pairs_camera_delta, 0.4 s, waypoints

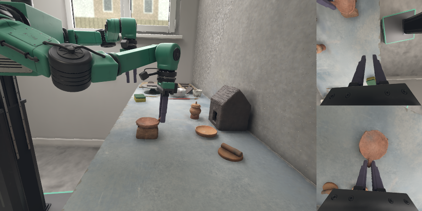R 14 47 602, -9 96 26, -25 -28 93, 11. L -124 -118 757, 2 96 26, -100 2 -1, 21. Camera 284, 3 -96 -29

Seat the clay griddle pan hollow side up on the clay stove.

R: rotation rx=+0.4 ry=+0.2 rz=-0.6 grip=+25 | L: position x=+0 y=+0 z=-1 rotation rx=-0.2 ry=+0.4 rz=+0.2
